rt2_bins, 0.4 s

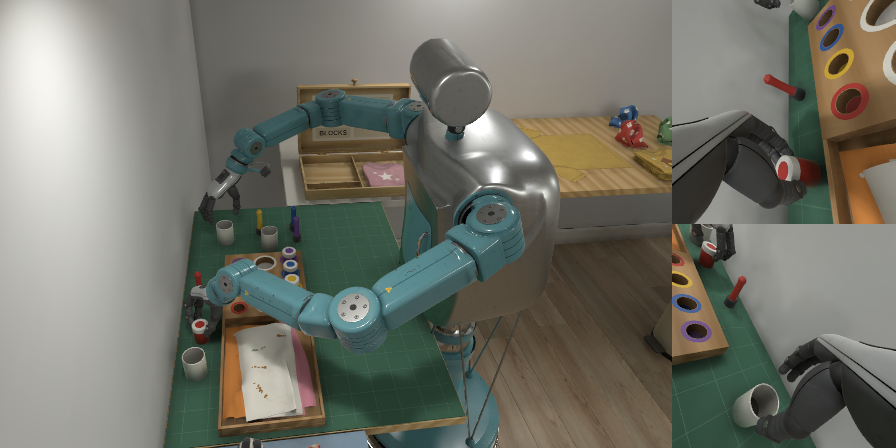R 619 -281 855, 0 0 -100, 88 47 0, 60, tips 15 9 124, 21 85 125, 4 85 125. L 665 90 807, 26 18 -95, -57 82 0, 31, tips 15 -23 124, 21 -68 126, 4 -69 125. Base. Camera 517 932 1696, -15 -80 -59, -99 15 4

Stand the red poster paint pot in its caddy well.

0 128 128 128 128 128 128 94 128 128 128 128 128 128 128 128 128 127 128 157 128 128 128 212 128 128 128 127 129 127 128 128 128 128 128 128
